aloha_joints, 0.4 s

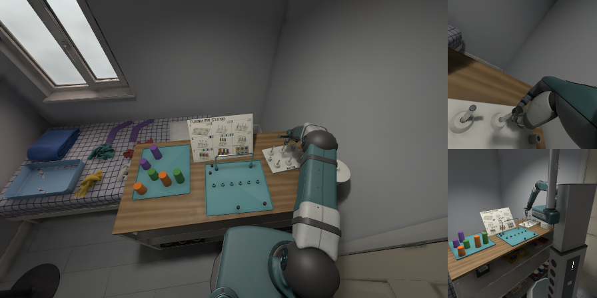R joints 8 74 61 8 0, 782 -85 120, 0 0 -100, 99 -14 0, 5, tips 16 32 125, 16 60 126, 7 45 63. Torso joints 815. Base. Camera 13 188 959, 60 12 -79, 20 -98 0
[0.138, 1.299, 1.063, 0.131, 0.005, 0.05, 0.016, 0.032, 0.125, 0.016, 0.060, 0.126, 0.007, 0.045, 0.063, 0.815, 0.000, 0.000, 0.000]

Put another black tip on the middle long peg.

[0.138, 1.307, 1.057, 0.130, 0.005, 0.00, 0.017, 0.043, 0.122, 0.017, 0.049, 0.123, 0.007, 0.045, 0.063, 0.815, 0.000, 0.000, 0.000]
